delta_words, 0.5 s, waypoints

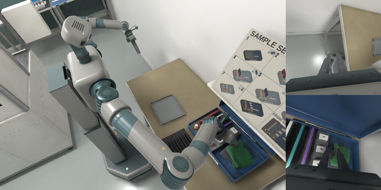R 342 1004 411, 57 82 -1, 43 -31 -85, 28. L -214 961 1296, 30 89 -33, 37 -43 -83, 23. Base. Camera 1078, -14 77 63, 98 18 0

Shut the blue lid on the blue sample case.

R left 42 up 90 near 38 tipaway 11 tipleft 8 L right 0
